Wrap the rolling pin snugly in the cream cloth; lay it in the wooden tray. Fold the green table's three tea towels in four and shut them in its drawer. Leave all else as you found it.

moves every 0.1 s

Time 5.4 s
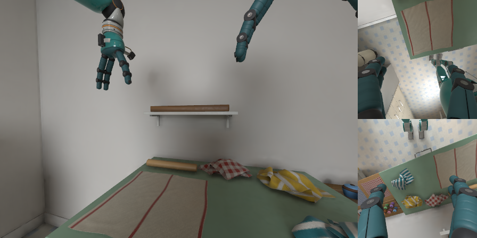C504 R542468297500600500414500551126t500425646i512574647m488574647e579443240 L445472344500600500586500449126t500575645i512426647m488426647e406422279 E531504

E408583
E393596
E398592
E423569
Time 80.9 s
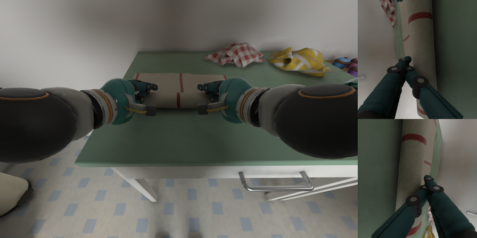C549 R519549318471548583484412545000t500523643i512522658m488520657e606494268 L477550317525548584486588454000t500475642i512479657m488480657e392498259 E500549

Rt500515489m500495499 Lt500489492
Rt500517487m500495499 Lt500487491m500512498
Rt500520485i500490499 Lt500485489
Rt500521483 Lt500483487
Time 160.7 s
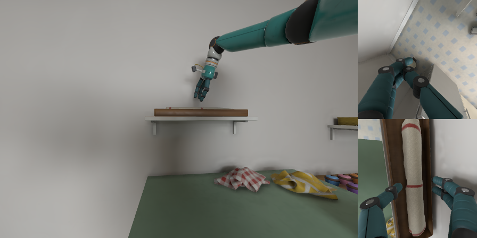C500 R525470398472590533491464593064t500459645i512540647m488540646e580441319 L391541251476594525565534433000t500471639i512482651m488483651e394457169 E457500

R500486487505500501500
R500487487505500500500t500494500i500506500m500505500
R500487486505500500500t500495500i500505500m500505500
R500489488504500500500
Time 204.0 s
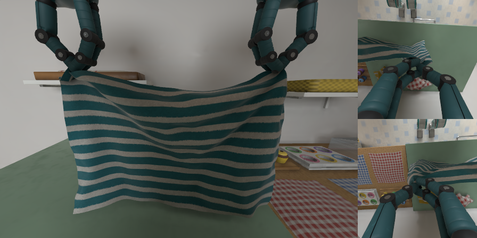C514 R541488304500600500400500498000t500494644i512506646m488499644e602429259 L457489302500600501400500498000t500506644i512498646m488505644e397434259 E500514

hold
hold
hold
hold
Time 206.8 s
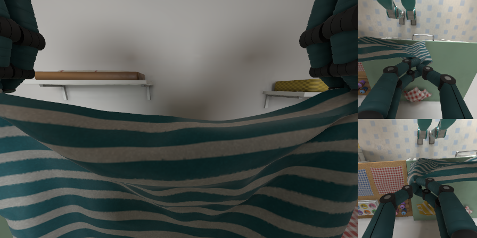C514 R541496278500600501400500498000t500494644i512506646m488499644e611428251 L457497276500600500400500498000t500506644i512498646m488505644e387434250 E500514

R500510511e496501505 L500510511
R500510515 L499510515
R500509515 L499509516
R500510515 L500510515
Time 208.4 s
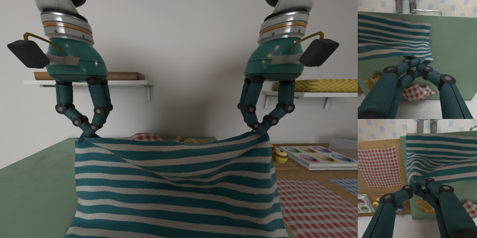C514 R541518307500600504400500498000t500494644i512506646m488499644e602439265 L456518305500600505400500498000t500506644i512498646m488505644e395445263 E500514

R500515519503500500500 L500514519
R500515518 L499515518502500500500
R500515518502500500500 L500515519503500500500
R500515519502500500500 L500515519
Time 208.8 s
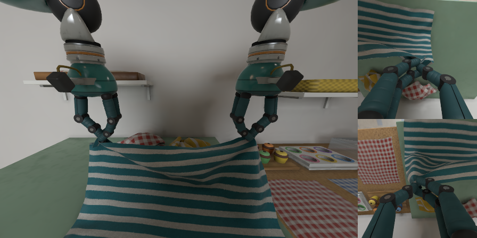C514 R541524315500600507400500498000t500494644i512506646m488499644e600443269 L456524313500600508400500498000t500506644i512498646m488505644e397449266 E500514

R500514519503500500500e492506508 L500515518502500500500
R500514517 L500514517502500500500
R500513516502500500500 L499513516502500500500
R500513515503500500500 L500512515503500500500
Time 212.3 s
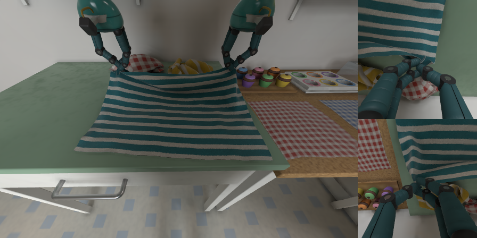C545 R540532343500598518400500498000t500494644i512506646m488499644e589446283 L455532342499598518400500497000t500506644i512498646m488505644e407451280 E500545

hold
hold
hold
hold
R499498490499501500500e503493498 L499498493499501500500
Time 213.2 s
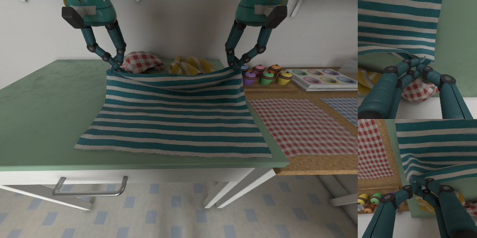C546 R539529333500599516400500501000t500494644i512506646m488499644e592441281 L455529334500599516400500501000t500506644i512498646m488505644e403448278 E500546

R498496478498502500500e507492494 L498495485498502500500
R498495478499502500500e507491494 L498494485499502500500
R498497477498502500500e506493495 L498497484499502500500
R498498479e506494495 L499499483499501500500
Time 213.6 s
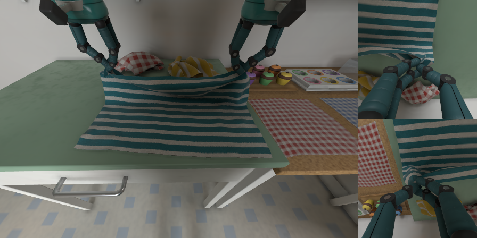C546 R538528323501599514400500504000t500494644i512506646m488499644e595438279 L454528327500599515400500504000t500506644i512498646m488505644e400446275 E500546

R498501480e505495496 L499501481
R499504480 L499503480
R499503480 L499503480
R499502481 L499502481
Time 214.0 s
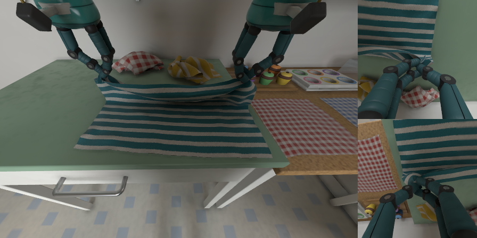C546 R538529314501599514400500504000t500494644i512506646m488499644e597436277 L454529318500599514400500504000t500506644i512498646m488505644e396445272 E500546

R499503480 L499503480e493496494
R499503480 L499503480e494495494
R499503481 L499503481
R499507482 L499507482
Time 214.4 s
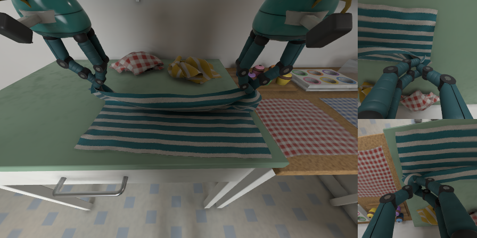C546 R538530306501599514400500504000t500494644i512506646m488499644e599435276 L453530310500599515400500504000t500506644i512498646m488505644e393444269 E500546

R499511483 L499511483
R499512484 L499512484
R499512484 L499511484
R499512484 L500512484
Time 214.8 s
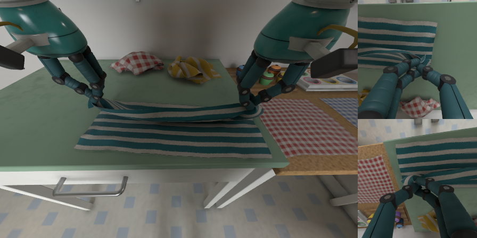C546 R538536298501599514400500504000t500494644i512506646m488499644e599438276 L453535303500599514400499504000t500506644i512498646m488505644e391446268 E500546

R499511484e498504503 L500512484
R499512484e498504503 L499512484500500499500
R499512484e499506503 L499512484
R499510487 L499510487499500500500
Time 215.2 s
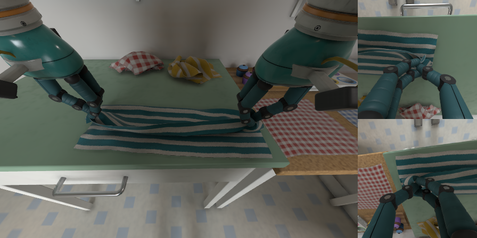C546 R537541291501599514400500504000t500494644i512506646m488499644e598440277 L453540296501599514400500503000t500506644i512498646m488505644e389449268 E500546

R500511489499500500500 L500511490
R500510491 L500510491499500500500
R499510491499500500500 L499510491
R499510491498500500500 L499509491499500500500
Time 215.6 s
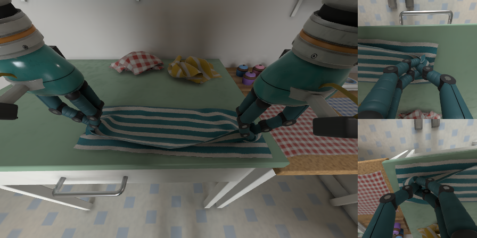C546 R537545288501599513400500504000t500494644i512506646m488499644e598443279 L452544292500599513400500503000t500506644i512498646m488505644e389451268 E500546

R500510492 L500510491498501500500
R500510492499500500500 L500510491
R500509491499500500500 L500510492499500500500e501503501
R500507494 L500508494
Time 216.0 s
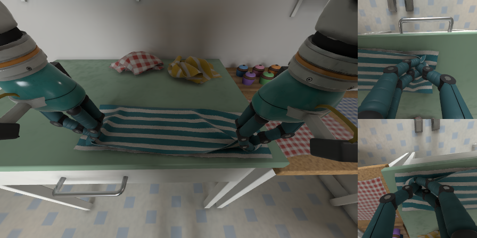C546 R537549284501599511400500504000t500494644i512506646m488499644e597447280 L452549288500599511400500504000t500506644i512498646m488505644e389454268 E500546

R500506497499500500500 L500506497499500500500
R500506497 L499506498
R500505498499500500500 L499505498499500500500
R500505498 L500505498
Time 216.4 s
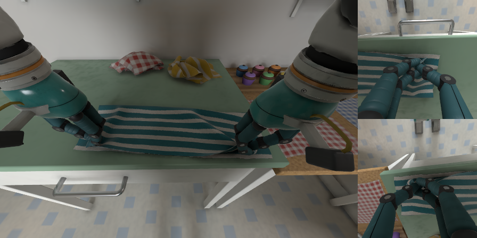C546 R537552283501600510400500504000t500494644i512506646m488499644e597449280 L452552287500600509400500504000t500506644i512498646m488505644e390455269 E500546

R500505498499500501500 L500505498
R500504499 L500503498
L500501499
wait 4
L500500499
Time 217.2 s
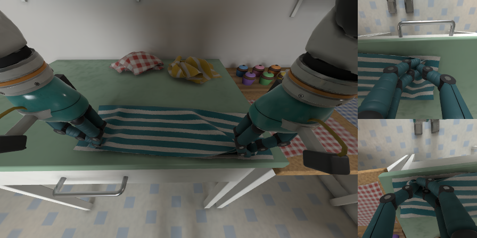C546 R537553282500600509400500504000t500494644i512506646m488499644e597450280 L452553287500600509400500504000t500506644i512498646m488505644e390456269 E500546

hold
hold
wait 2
R501500500 L499500500
R502500499t500513493i500489495m500495497 L498500500t500487494i500511495m500505497
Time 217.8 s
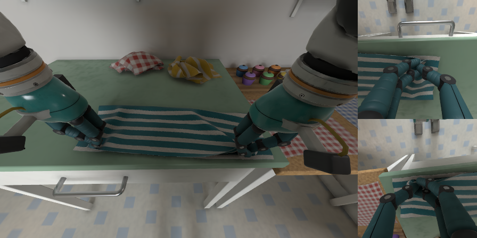C546 R537553282500600509400500504000t500494644i512506646m488499644e597450280 L452553286500600509400500504000t500506644i512498646m488505644e390456269 E500546

R502500499t500501499i500499499m500506501 L498500500t500499499i500498499m500491501
R502500500t500495501i500504501m500511503 L498500500t500504501i500494500m500487502
R503500500t500488501i500510500m500514502 L497500500t500512502i500486501m500487502
R503500500t500491502i500507501m500509502 Lt500509502i500492500m500487503
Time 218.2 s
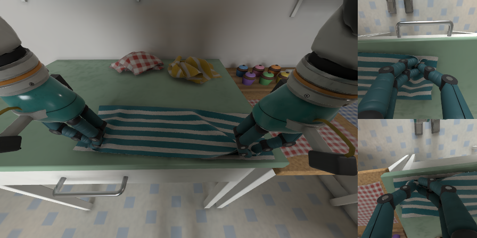C546 R538553282500600509400500504002t500490645i512510646m488508646e598450280 L451553286500600509400500504000t500510644i512491646m488497644e389456268 E500546

R502500500t500486501i500510500m500510501 L498500500t500511501i500489500m500485502
R502500500t500491500i500504500m500505500 L498500500t500503500i500497500m500491501
R502500500t500492500i500506500m500508500 L498500500t500506500i500494500m500490501
R502500500t500498500 L498500500
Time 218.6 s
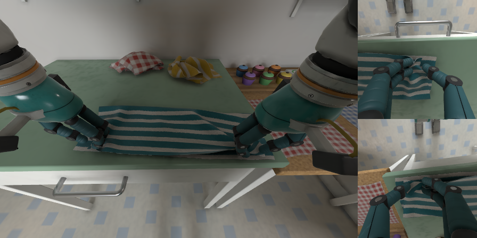C546 R539553282500600509400500504024t500477646i512518646m488518646e599450279 L450553286500600509400500504021t500520645i512482646m488482647e388456267 E500546

R502500500t500498500i500506500m500507500 L497500501t500506500i500494500m500493500
R502500500t500498500i500505500m500506500 L497500501t500503500i500496500m500496500
R502500500t500496500i500506500m500505500 L498500500t500505500i500494500m500494500
R503499500i500504500 L498499500i500496500
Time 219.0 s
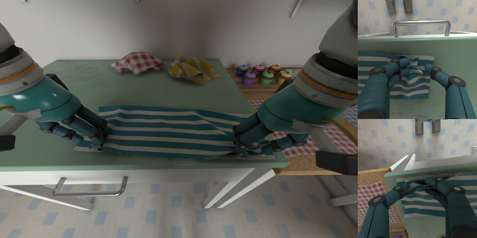C546 R540553282500600509400500504033t500474646i512525647m488525646e600449279 L449553286500600509400500504032t500525646i512476646m488476647e387456267 E500546

R503495500m500502500 L498495501
R502491501 L498491501
R501490501 L498489501
R502490501 L498489502
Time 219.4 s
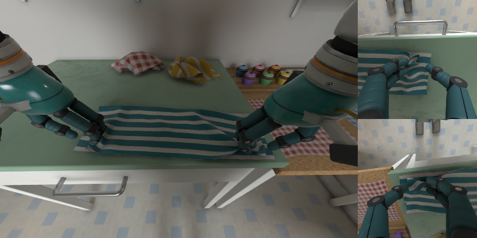C546 R541549282500600509400500504036t500473646i512526647m488526647e601447277 L448549287501600510400500504036t500527646i512474646m488474647e386453265 E500546

R502489502 L498490502
R502489502 L498489502
R501485504e500486497 L498485504
R500481507 L499481507
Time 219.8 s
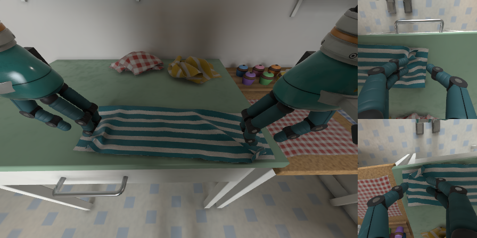C546 R542543284500600509400500504036t500473646i512526647m488526647e602442276 L447543288501600509400500504036t500527646i512474646m488474647e385450264 E500546

R500479508 L500479508
R500479508 L500479509
R500480508 L500479508
R500481507 L500481507e502487498
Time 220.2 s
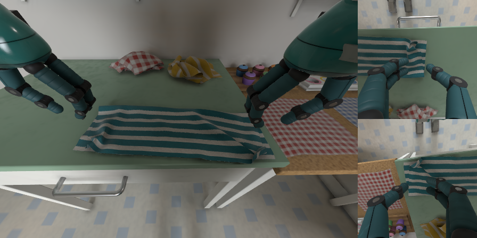C546 R542534287500600509400500504036t500473646i512526647m488526647e604435273 L447533292501600510400500504036t500527646i512474646m488474647e384445262 E500546

R500488505 L500488505
R500496502
hold
hold
R497505500499504500500t500501500 L504505498499499501500m500501500
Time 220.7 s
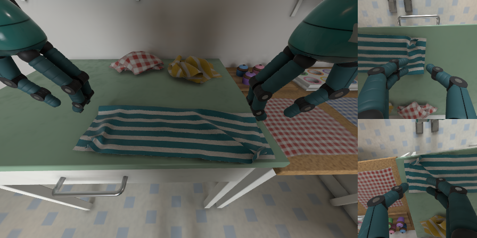C546 R542531288500600509400500504036t500473646i512526647m488526647e604434272 L447531293501600509400500504036t500527646i512474646m488474647e385442262 E500546

R494510499498508500500t500505499i500497499m500497499 L508510496498499501500t500495499i500503499m500504499
R494512499498509500500t500504500i500497500m500497500 L509512496498500501500t500497500i500503500m500504500
R493511500499509500500t500504499i500497500m500497500 L509511496498500500500t500496499m500503499
R493511500498509500500t500510497i500492498m500492498 L509511495498500500500t500490497i500508498m500508498
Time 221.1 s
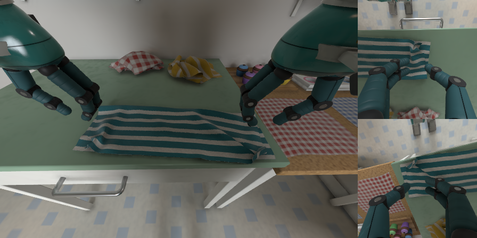C546 R539536288501600506401500516030t500477645i512524646m488523646e601437275 L451536291499600506400499503030t500524645i512476646m488477646e388445266 E500546

R493512499498509500500t500504500i500496500m500496500 L509512495498500501500t500496500i500504500m500504500
R493512499498509500500t500502501i500496501m500497501 L509512496498500501500t500498501i500504501m500503501
R494511499498509501500t500501502i500498501m500498501 L510511496t500499502i500502501m500502501
R494511499498508501500t500502501i500496501m500496501e492506506 L510511496499500500500i500504501m500504501
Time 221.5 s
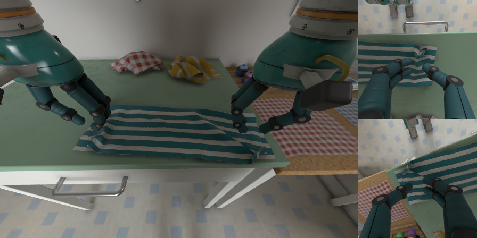C546 R536541287502600503405501530020t500482645i512519647m488519647e597441279 L455541289498600504400498503020t500519645i512481647m488482646e392449270 E500546

R493511499498508500500t500504499i500497499m500497499e490506506 L509511496498500501500t500496499i500504499m500504499
R493511499498509500500t500511496i500491497m500491497 L509511496498500501500t500488496i500509497m500509497
R494511500499509500500t500502499i500498499m500498499 L509511496498500500500t500498499i500502499m500502499
R497511499499505500500t500507497i500494498m500494498 L506511497t500493497i500506498m500506498
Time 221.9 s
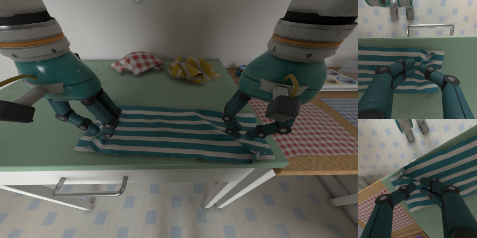C546 R533547287502600500409502542006t500489643i512512645m488512645e593445281 L459546287498600501400497503005t500511643i512488645m488488645e397453274 E500546

R499509500t500497503i500501502m500501502 L502508499t500504503i500499502m500499502
R500508500t500502500i500498500m500499500 L500507500t500498500i500501500m500501500
R500507499t500509497i500493498m500493498 L500508500t500491497i500506498m500506498
R500507499t500497501i500501501m500501501 L501508499t500502501i500499501m500498501
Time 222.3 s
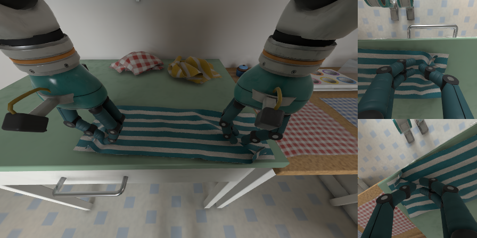C546 R533550287502600499410502543002t500492643i512510645m488511645e592448282 L460550287498600500400498503002t500509643i512490645m488490645e397455275 E500546

R500508500 L501508499
R500509500 L501508500
R501507500 L500507500
R504504498 L496504500
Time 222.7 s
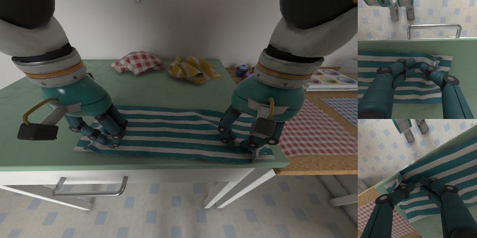C546 R533553286502600499410502543009t500486645i512513647m488513646e592450283 L460553287498600500400498503009t500513645i512488647m488487647e398458275 E500546

R508502496 L492502499
R509500495 L490501499
R509500495 L490500499
R509500496 L490500499
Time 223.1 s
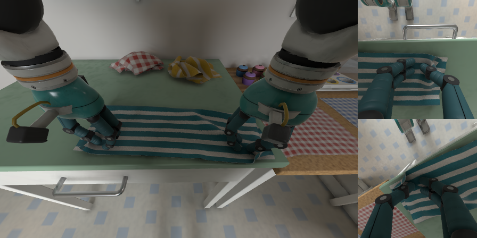C546 R537554285502600499410502543010t500486645i512513647m488513647e595450281 L456554286498600500400498503009t500513645i512488647m488487647e395457273 E500546

R509500496 L490500499e495495496
R509500495 L490500500
R509500496 L490500500
R509500496 L490500499
